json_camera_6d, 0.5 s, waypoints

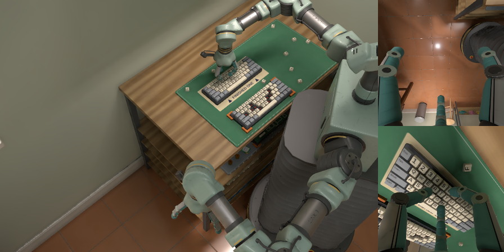R 156 -237 1711, 4 54 84, 58 -70 42, 39, tips 0 -27 147, 24 14 147, -24 14 147. L 36 264 1186, 4 54 84, 34 -80 50, 142, tips 0 82 147, 71 -41 147, -71 -41 147. Base. Camera 1386, -4 -54 -84
{"right": {"position": [0.156, -0.237, 1.711], "rotation": [-0.813, -0.469, 0.345, 0.581, -0.696, 0.422], "gripper": 0.039, "thumb": [0.000, -0.027, 0.147], "index": [0.024, 0.014, 0.147], "middle": [-0.024, 0.014, 0.147]}, "left": {"position": [0.036, 0.264, 1.186], "rotation": [-0.941, -0.263, 0.211, 0.335, -0.800, 0.497], "gripper": 0.142, "thumb": [0.000, 0.082, 0.147], "index": [0.071, -0.041, 0.147], "middle": [-0.071, -0.041, 0.147]}, "base": [0.000, 0.000, 0.000]}

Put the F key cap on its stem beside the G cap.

{"right": {"position": [0.115, -0.265, 1.769], "rotation": [-0.997, -0.025, 0.067, 0.057, -0.841, 0.537], "gripper": 0.039, "thumb": [0.000, -0.027, 0.147], "index": [0.023, 0.014, 0.147], "middle": [-0.024, 0.014, 0.147]}, "left": {"position": [0.036, 0.264, 1.186], "rotation": [-0.941, -0.263, 0.212, 0.335, -0.800, 0.497], "gripper": 0.142, "thumb": [0.000, 0.082, 0.147], "index": [0.071, -0.041, 0.147], "middle": [-0.071, -0.041, 0.147]}, "base": [0.000, 0.000, 0.000]}
